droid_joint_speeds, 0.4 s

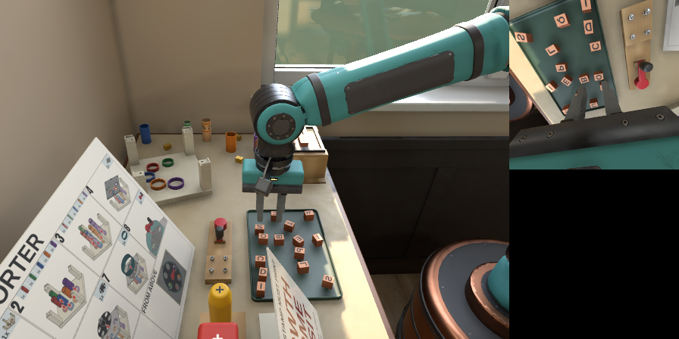R joints -3 15 94 0 71 97, 791 36 85, 0 -1 -100, 100 -7 0, 27. Camera 871 588 572, -7 -82 -56, -100 6 3

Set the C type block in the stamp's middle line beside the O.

[-0.10, 0.09, 0.02, 0.00, -0.11, 0.13, 0.76]
